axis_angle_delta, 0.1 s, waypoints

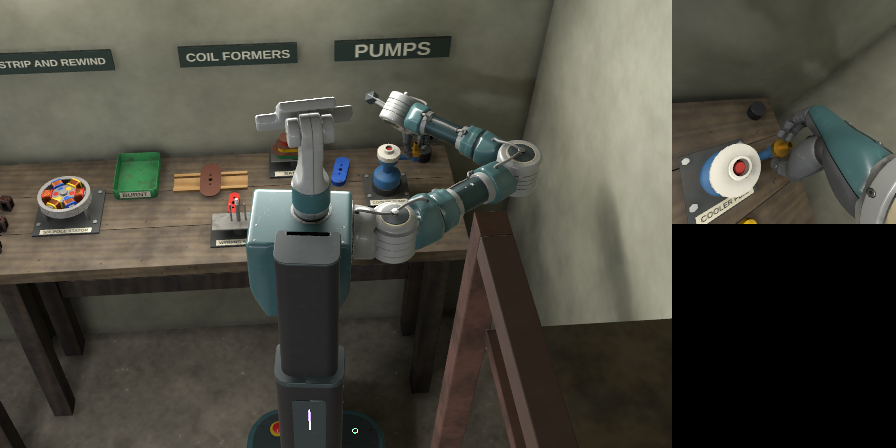R 543 -248 138, -1 -1 -100, 74 -67 0, 32, tips 14 23 124, 24 69 125, 7 71 125, -10 40 58, -22 41 53. Base. Camera -1061 -72 1545, 69 1 -73, 3 -100 1

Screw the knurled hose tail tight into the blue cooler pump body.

position: 0.0 -0.1 0.0; rotation: 0.02 0.01 1.00 29.2; gripper: 3.4; thumb: 0.0 -0.1 0.0; index: 0.0 0.1 0.0; middle: 0.0 0.1 0.0; ring: -0.1 0.0 0.4; little: 0.1 -0.3 0.4
base: 0.0 0.0 0.0
